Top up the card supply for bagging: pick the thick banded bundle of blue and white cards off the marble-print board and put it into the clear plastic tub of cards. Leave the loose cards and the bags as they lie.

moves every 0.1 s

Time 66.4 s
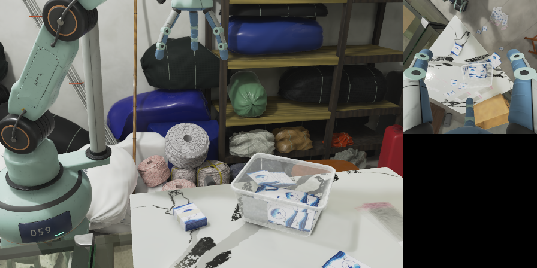C522 R496533457501600500588499547142t500418647i571541647m429541647e422515472

Rt500501500i499500500m501500500
R500503499500502500500t500512500i490494500m510494500
R499508497500506500500
R498515494500512500500t500511499i491495499m509495499
R497521490500516500500t500507499i491495499m509495499
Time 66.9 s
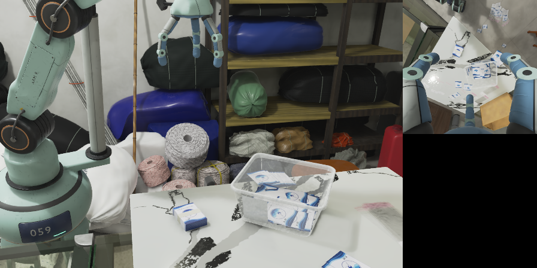C522 R495538455501600500594499535122t500431647i560534647m440534647e419513471

R496529487500518500500t500506500i496498500m504498500
R495534486500519500500t500505500i496497500m504497500
R493537486500519500500t500498501i494496501m506496501
R492538485500519500500t500509502i479488500m521488500
R492538485500519500500t500502500i499500500m501500500
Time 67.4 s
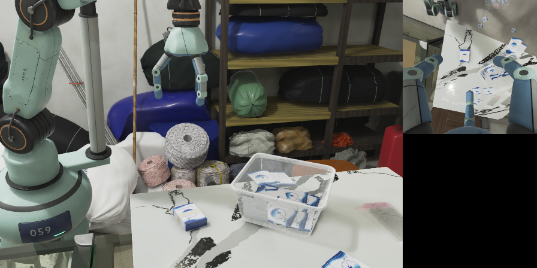C522 R492558447500600500600500499094t500439648i545526647m455526647e409509469

R492538486499518500500t500510500i491495500m509495500
R493539487499518500500t500498498i510506499m490506499
R493538487500519500500t500497499
R493538487500519500500
R494540488500518500500
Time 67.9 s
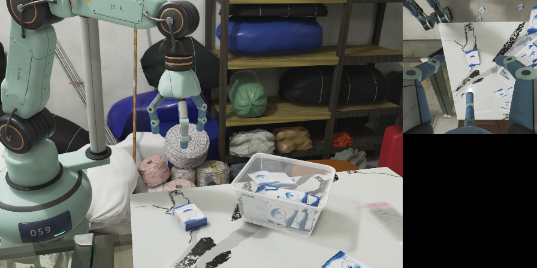C522 R488577440500600500595500467106t500439646i552530647m448530647e405508467

R496540489500518500500
R497540489499519500500
R499540490499519500500
R502541491500519499500
R505539492500518500500
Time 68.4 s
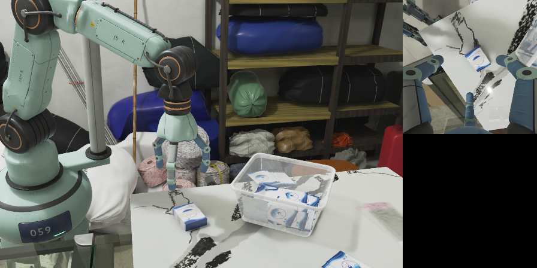C522 R488602434500600500574500433108t500438646i553531646m446531646e409511464

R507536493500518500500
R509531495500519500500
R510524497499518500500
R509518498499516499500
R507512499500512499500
